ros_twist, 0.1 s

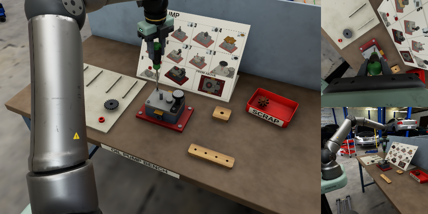R 637 128 240, 0 1 -100, 89 -45 0, 33. Camera -47 -217 741, 64 31 -70, 43 -90 -1

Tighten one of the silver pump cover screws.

twist: {linear: {x: 0.000, y: 0.000, z: 0.040}, angular: {x: 0.01, y: 0.01, z: 0.31}}
gripper: {position: 0.001}
